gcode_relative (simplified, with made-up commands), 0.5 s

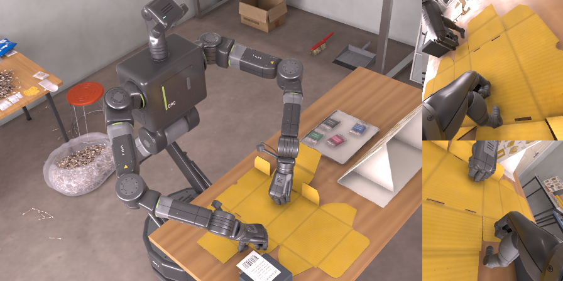R 591 -172 6, 0 0 -100, 40 92 0, 11, tips 16 17 106, 20 42 63, 6 43 74, -10 40 66, -21 39 60. L 508 53 -8, -6 26 -96, -26 93 26, 12, tips 17 -16 107, 21 -42 63, 6 -43 74, -10 -40 66, -21 -39 60. Base. Camera 1310 -858 1381, -59 46 -66, 69 71 -11

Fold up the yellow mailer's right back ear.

T1 G91 G1 X0.4 Y18.1 Z-7.9 A1.1 B-0.3 C0.0 S10.5
T2 G91 G1 X0.0 Y0.0 Z0.0 A0.0 B0.0 C0.0 S10.6
M100 (base) 0.0 -0.1 0.0
